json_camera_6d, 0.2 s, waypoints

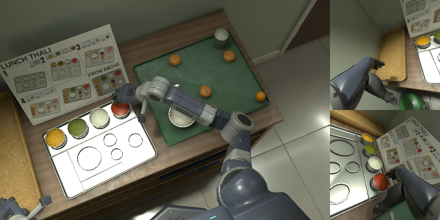R -137 -15 1374, -2 34 94, -96 -28 8, 96, tips 15 -12 123, 21 106 124, 4 106 125, -13 107 122, -27 101 104. L -446 322 1128, 0 34 94, 80 56 -20, 96, tips 15 12 123, 21 -106 124, 4 -106 125, -13 -107 122, -28 -104 102. Base. Camera 1369, 0 -34 -94
{"right": {"position": [-0.137, -0.015, 1.374], "rotation": [-0.290, 0.897, -0.333, -0.957, -0.279, 0.081], "gripper": 0.096, "thumb": [0.015, -0.012, 0.123], "index": [0.021, 0.106, 0.124], "middle": [0.004, 0.106, 0.125], "ring": [-0.013, 0.107, 0.122], "little": [-0.027, 0.101, 0.104]}, "left": {"position": [-0.446, 0.322, 1.128], "rotation": [0.595, -0.756, 0.274, 0.804, 0.559, -0.203], "gripper": 0.096, "thumb": [0.015, 0.012, 0.123], "index": [0.021, -0.106, 0.124], "middle": [0.004, -0.106, 0.125], "ring": [-0.013, -0.107, 0.122], "little": [-0.028, -0.104, 0.102]}, "base": [0.000, 0.000, 0.000]}

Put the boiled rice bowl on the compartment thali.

{"right": {"position": [-0.041, -0.003, 1.365], "rotation": [-0.119, 0.909, -0.399, -0.989, -0.143, -0.031], "gripper": 0.096, "thumb": [0.016, -0.012, 0.123], "index": [0.021, 0.106, 0.124], "middle": [0.004, 0.106, 0.125], "ring": [-0.013, 0.107, 0.122], "little": [-0.028, 0.105, 0.102]}, "left": {"position": [-0.445, 0.321, 1.128], "rotation": [0.598, -0.755, 0.270, 0.802, 0.560, -0.209], "gripper": 0.096, "thumb": [0.015, 0.012, 0.123], "index": [0.021, -0.106, 0.124], "middle": [0.004, -0.106, 0.125], "ring": [-0.013, -0.107, 0.122], "little": [-0.028, -0.104, 0.102]}, "base": [0.001, 0.000, 0.000]}
